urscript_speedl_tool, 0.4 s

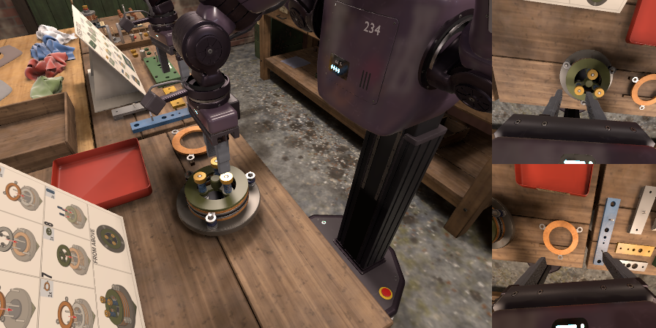R -205 335 746, 0 100 0, -60 1 80, 110. L -68 348 410, 0 100 -1, -46 1 89, 44. Base. Camera 537, -3 66 75, 100 5 0

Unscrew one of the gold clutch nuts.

speedl(in_tool([0.000, 0.000, 0.000, 0.00, 0.00, 0.00]), a=5) # right
rq_move(0) # right
speedl(in_tool([-0.030, 0.029, -0.007, -0.01, 0.01, 1.83]), a=5) # left
rq_move(152) # left
set_base([0.000, 0.000, 0.000])
